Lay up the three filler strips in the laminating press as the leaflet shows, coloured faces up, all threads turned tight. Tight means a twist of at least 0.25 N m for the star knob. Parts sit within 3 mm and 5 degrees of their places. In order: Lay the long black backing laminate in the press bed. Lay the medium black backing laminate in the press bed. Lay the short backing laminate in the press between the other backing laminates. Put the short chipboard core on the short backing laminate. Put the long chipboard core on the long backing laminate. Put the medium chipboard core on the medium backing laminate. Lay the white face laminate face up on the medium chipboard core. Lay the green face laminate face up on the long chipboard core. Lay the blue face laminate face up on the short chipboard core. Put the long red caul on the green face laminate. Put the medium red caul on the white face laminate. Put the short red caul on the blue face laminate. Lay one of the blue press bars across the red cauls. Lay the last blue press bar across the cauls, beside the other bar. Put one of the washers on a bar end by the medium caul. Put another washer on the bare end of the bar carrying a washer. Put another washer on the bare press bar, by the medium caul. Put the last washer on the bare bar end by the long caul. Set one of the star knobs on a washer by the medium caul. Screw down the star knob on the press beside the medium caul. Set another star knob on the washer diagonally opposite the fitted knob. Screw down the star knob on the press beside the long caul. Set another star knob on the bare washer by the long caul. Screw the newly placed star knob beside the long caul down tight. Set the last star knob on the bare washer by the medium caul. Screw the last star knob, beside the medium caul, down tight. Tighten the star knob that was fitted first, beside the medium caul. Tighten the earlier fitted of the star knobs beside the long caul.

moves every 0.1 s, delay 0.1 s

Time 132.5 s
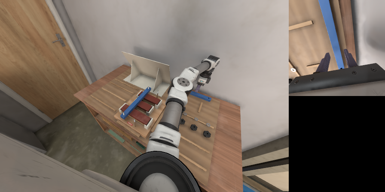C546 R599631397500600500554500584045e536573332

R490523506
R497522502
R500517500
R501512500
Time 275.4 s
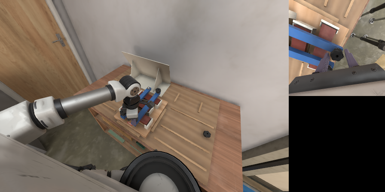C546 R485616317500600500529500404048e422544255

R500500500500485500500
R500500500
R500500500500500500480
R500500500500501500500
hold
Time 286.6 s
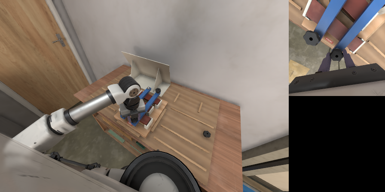C546 R485617317500600500599500511037e417570260

R499500501500555500500e501506503
R500500501500546500500
R500500501500525500500
hold
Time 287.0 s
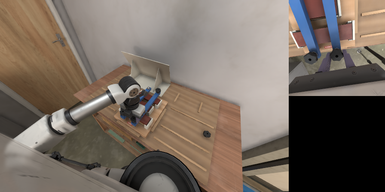C546 R485617317500600500582500443037e417573261

hold
R500500501500499500511
hold
hold
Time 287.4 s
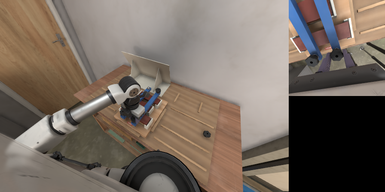C546 R485617317500600500581500441039e417573261

hold
R500500500500498500500
R500500499500482501500
R500500499500460501500
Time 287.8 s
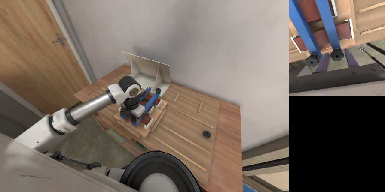C546 R485616317500600500587500451048e417572261

R500500500500448500500
R500500500500446500500
R500500500500446500500
R500500500501446500500
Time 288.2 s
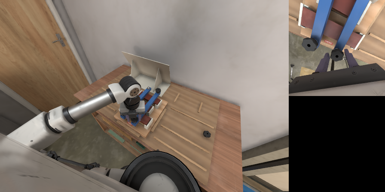C546 R485617317499600499596501528048e417565260

R500500500501445500500
R500500500500445500500
R500500500500446500500
R500500500500446500500
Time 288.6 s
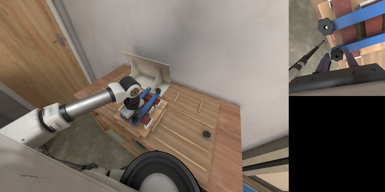C546 R485617317499600500545501589048e419557258

R500500500500446500500
R500500500501446500500
R500500500501446500500e505483495
R500500500500445500500e502495499
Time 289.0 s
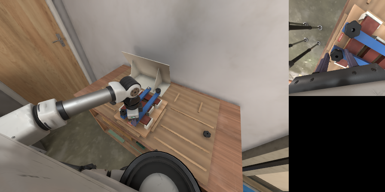C546 R485617317500600500465500594048e421549256

R500500500500445500500
R500500500500446500500e499502500
R500499500500446500500e499501500
R500500500501446500500e500504501
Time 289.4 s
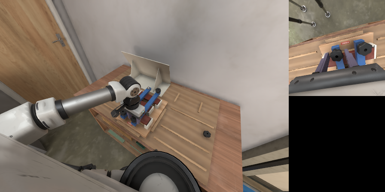C546 R485617317500600500408500538048e421548256

R500500500500446501500e500499500
R500500500500446500500e501498500
R500500500500445500500e500501500
R500500500500445500500e501497499
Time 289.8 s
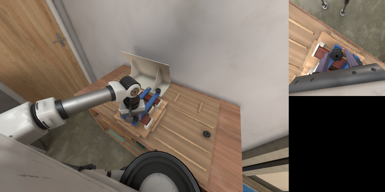C546 R485617317500600500409500458048e421548256

R500500500500446501500e500501502
R500500500500446501500e499500500
R500500500500446500500e499505501
R500500500500446500500e500499499
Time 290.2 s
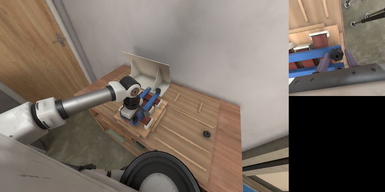C546 R485617317500600499469499405048e421549256

R500500500500445501500
R500500499500447501500e505485498
R500500500501464500500e502497499
R500500500500486500500
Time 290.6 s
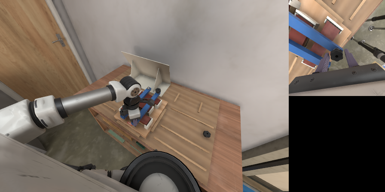C546 R485617317500600500539500408048e422545255

hold
R500500501500500500480
hold
R500500500
hold
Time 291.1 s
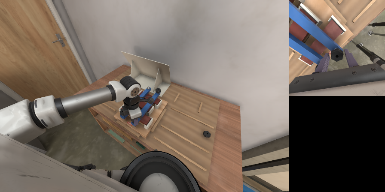C546 R485617317500600500541500409048e422545255

hold
hold
R500500500500502500500
R500500500500519500500
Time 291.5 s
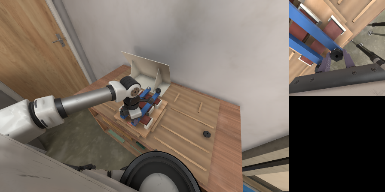C546 R485617317500600499541500409037e422545255

R500500500500540500500
R500500500500551500500e492524504
R500500500500554499500
R500500500500555499500
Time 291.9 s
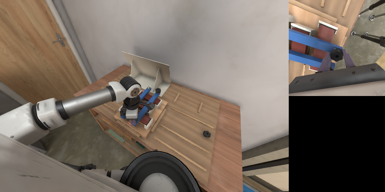C546 R485617317499600500482500402037e419553257

R500500500500554500500
R500500500499554500500
R500500500499555500500
R500500500499555500500
